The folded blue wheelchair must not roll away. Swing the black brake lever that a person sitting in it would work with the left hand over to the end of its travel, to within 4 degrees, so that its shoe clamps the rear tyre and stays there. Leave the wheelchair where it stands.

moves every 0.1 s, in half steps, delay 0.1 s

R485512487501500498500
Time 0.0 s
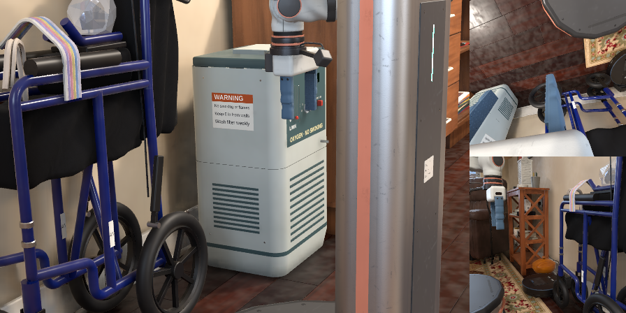C514 R519572623500600500451500413096e581508601

R485518487e498500516
R485524487e504494535
R485536487e504504538
R485548487e503522530
R485558487e499538512
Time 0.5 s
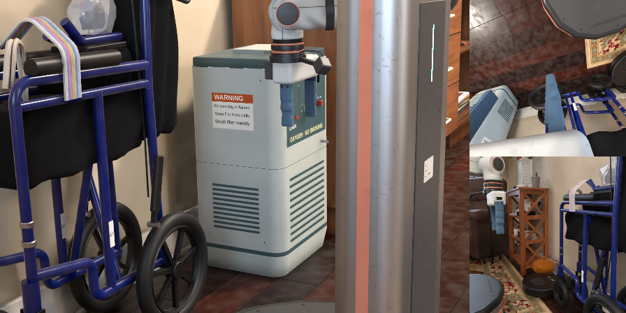C514 R519577623500600500451500413096e581512600

R485564487e494546501
R487556488e501532518
R488548489e507520535
R488546489e509518539
R488546489e509518539
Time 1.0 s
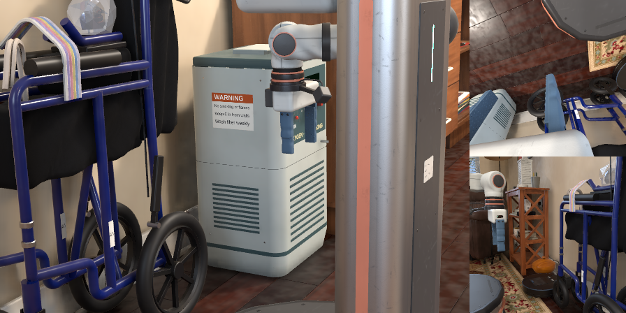C514 R518590623501600500451500413096e579527596

R488546489e507518538
R488548489e506522532
R488548489e506522532
R487546491e507522535
R487544491e507520538
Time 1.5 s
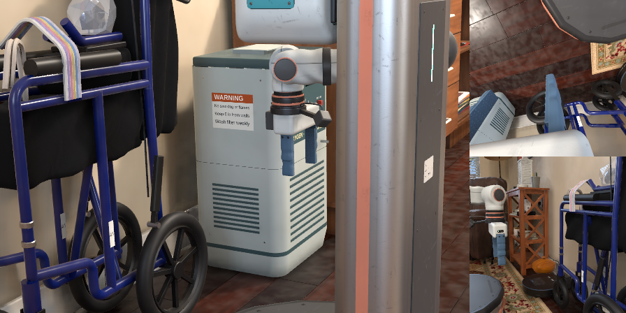C514 R518602623501600500451500413096e580538596

R488540489e510510547
R490530490e515492568
R490518490e512484558
Re503484537
hold
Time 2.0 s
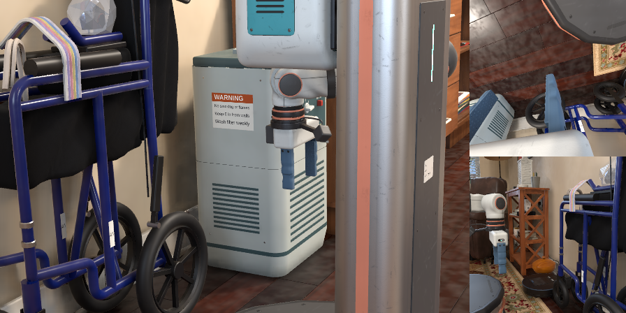C514 R518607623501600500451501413096e581542603

hold
hold
R486512489503498500476
R480514490503498500460
R476516492502500501460
R474520495503500502460
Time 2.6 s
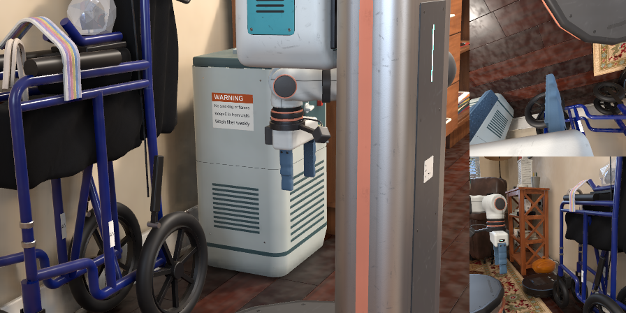C514 R517608623501600501452501413090e579548596

R463528500506500502460
R450536508506498505460
R433542520507498508466
R423548537510498510500
R420544551512498511500
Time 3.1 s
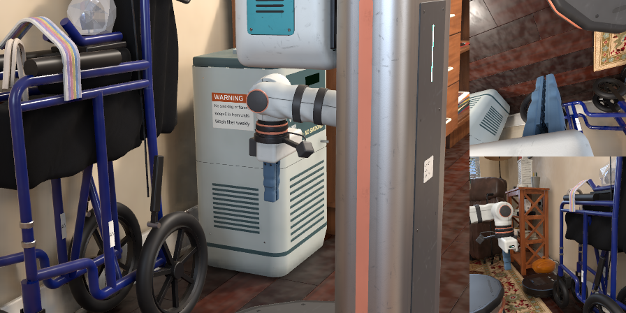C514 R507615627496600504452502412000e563561583

R424534563511500513500
R429524572511500516500
R435514579511500516500
R438504584511500516500
R445496588511502516500
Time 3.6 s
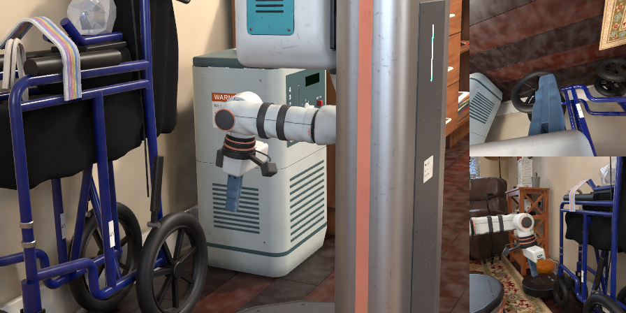C514 R487624645484598512453503412000e547567594

R448488591510502517500
R451482593510500517500
R454476593511500516500
R456470590511502516500
R456464590510502517500
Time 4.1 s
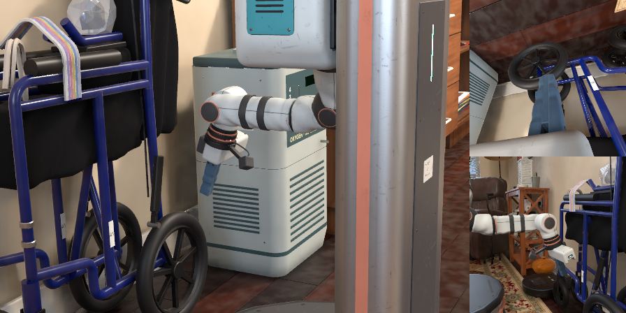C514 R473621670470594519453503412000e537564610

R456460587510500517500
R457460575510500517500
R460462565509502514500
R465464551508502513500
R470468540507500510500
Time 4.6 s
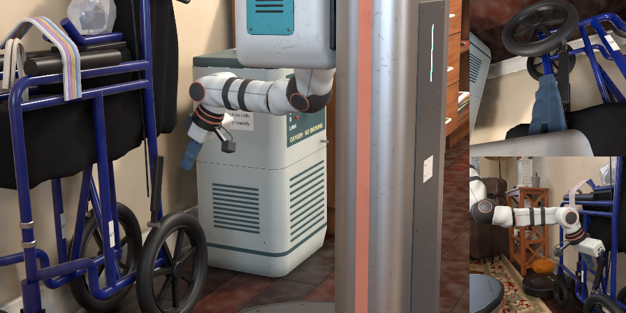C514 R461611692457587526453503412000e526558622

R476476529506500509500
R483482517
R492490507
R497496500502502501500
hold
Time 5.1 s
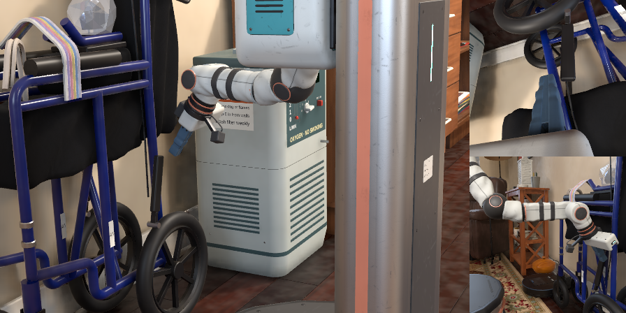C514 R455606700452583528453502412000e519554626

hold
R497508498
R492518501
R483526503
R480530500
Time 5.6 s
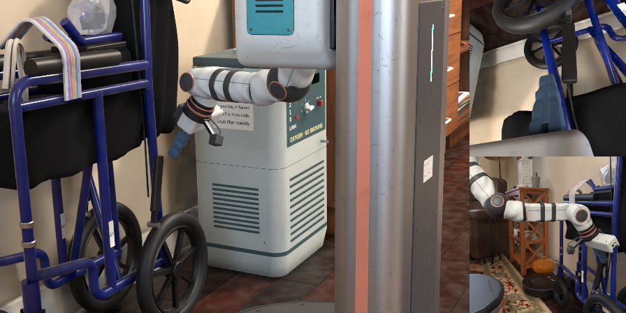C514 R454608701451582529452502412000e517553626

R479522492
R481510481
R483500473
R483496465
R481496461
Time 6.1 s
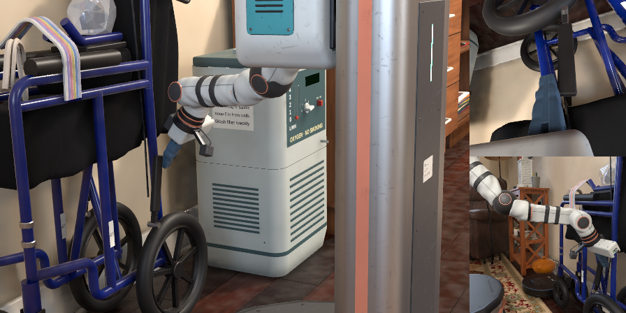C514 R448613699451582529452503412000e509551625

R481496459500500500500
R482498460
R483502465
R485504469
R489504474500500500500
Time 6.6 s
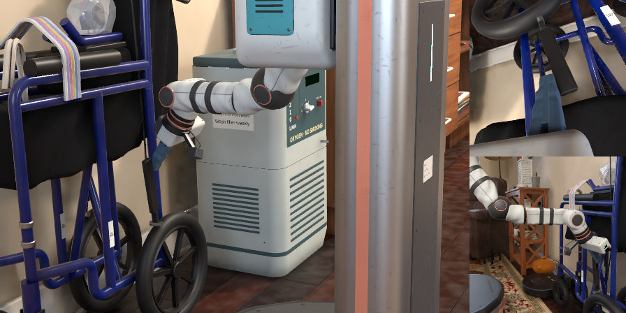C514 R443612690451582530451503413000e510556619

R493504480
R495504486
hold
R499500494
hold
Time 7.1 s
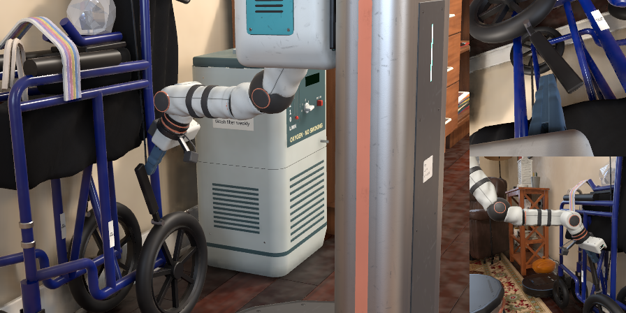C514 R440613687451582530451503413000e509557616

hold
hold
hold
R501498496
R502498494
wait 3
R508490496
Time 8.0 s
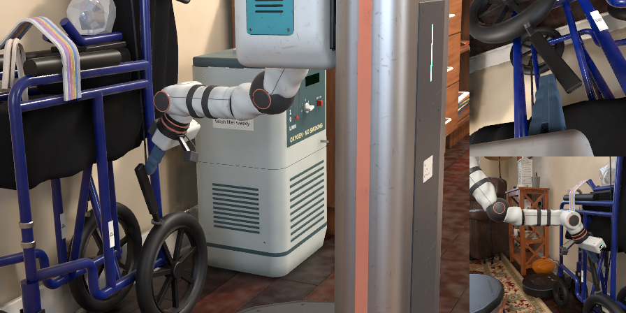C514 R441613686451582530451503413000e509558616

R516476495500500500532
R524460491
R531450485500500500540
R533444479500498500540
R532444477500498500540
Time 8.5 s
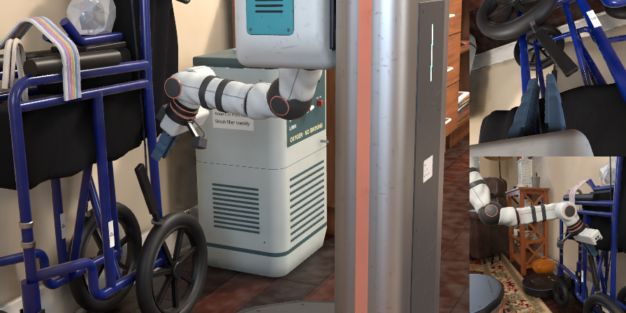C514 R447603684452582530451503413029e517560616

R525456479498498499540
R516470485498498499540
R507486490498498499523
hold
hold
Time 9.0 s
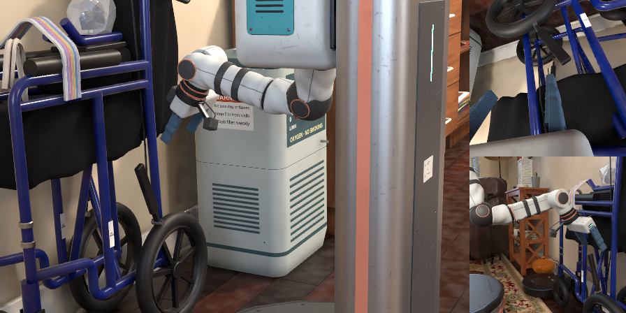C514 R452594681452582530451503413096e527561617

hold
R500500497
hold
hold
hold
hold
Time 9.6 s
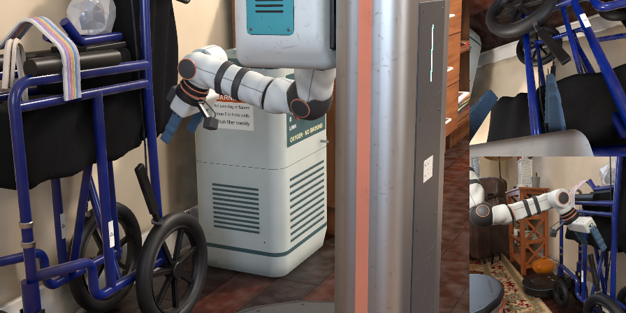C514 R452594681452582529451503413096e527561617

hold
hold
hold
hold
hold
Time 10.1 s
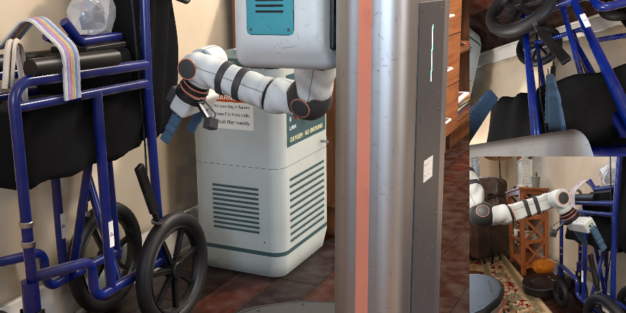C514 R452594681452582529451503413096e527561617

done
